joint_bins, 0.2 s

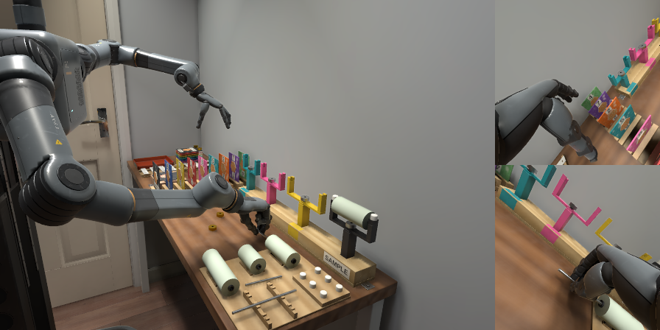R joints 16 47 -50 94 -2 -29 58, 600 -186 28, 27 6 -96, 92 27 28, 1, tips 17 37 124, 24 55 125, 6 54 125, -14 43 56. L joints 61 94 -68 106 -99 44 -152, 560 290 253, 0 0 -100, -99 12 0, 96, tips 17 13 122, 29 -106 123, 6 -107 125, -18 -107 121. Torso joints 734. Base. Camera 325 -980 476, 28 92 -29, 96 -28 2

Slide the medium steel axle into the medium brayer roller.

128 131 129 127 130 131 127 0 128 128 128 128 128 128 128 128 128 128 128 128 128 128 128 128 128 128 128 255 128 128 128 128 128 128 128 128 128 128 128 128 128 128 128 128
